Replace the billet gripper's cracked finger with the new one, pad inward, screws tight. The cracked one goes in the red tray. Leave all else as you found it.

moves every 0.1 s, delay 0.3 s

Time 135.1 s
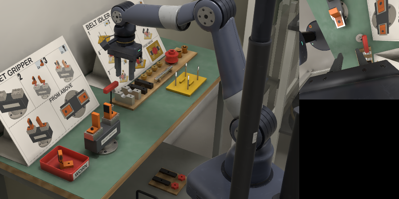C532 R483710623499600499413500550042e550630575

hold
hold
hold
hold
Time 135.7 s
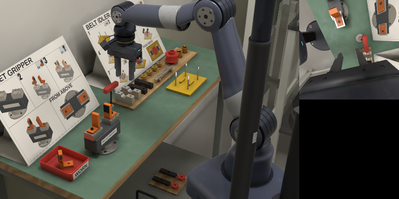C532 R483710623499600499413500550042e550630576

done
